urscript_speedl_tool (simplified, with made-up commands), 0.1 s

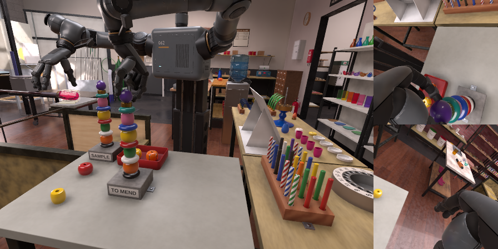R -473 93 730, 0 100 0, -43 0 -90, 96, tips 17 -13 122, 29 106 123, 6 107 125, -18 107 121. L -170 91 554, -33 91 -23, -63 -40 -66, 18, tips 16 -22 123, 26 -69 125, 6 -45 64, -14 -43 56. Camera 401, 1 31 95, 100 -3 0

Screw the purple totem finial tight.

right: speedl(in_tool([0.000, 0.000, 0.000, 0.00, 0.00, 0.00]), a=5)
right: rq_move(0)
right: set_thumb([0.000, 0.000, 0.000])
right: set_index([0.000, 0.000, 0.000])
right: set_middle([0.000, 0.000, 0.000])
right: set_ring([0.000, 0.000, 0.000])
left: speedl(in_tool([0.005, -0.003, -0.002, 0.12, -0.89, 1.85]), a=5)
left: rq_move(249)
left: set_thumb([0.000, 0.000, 0.000])
left: set_index([0.000, 0.000, 0.000])
left: set_middle([0.000, 0.000, 0.000])
left: set_ring([0.000, 0.000, 0.000])
